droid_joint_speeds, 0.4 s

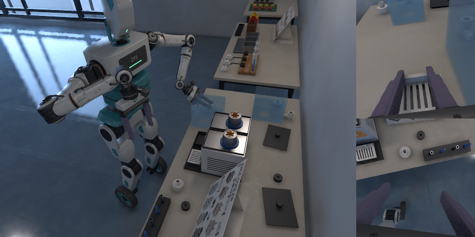R joints 103 64 -80 114 97 -103 56, 424 -300 1099, 15 -2 -99, -10 -100 0, 100. L joints 48 69 -122 114 -35 -72 -45, 385 408 758, 81 26 -53, 30 -95 -1, 43. Torso joints 398. Base. Camera 1040 -854 1809, -46 62 -63, 83 56 -6

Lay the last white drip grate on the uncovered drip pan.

[0.00, 0.00, 0.00, 0.00, 0.00, 0.00, 0.00, 0.22, 0.12, 0.42, 0.12, 0.50, -0.26, -0.10, -0.23, 0.74, 0.000, 0.000, 0.000, 0.000]
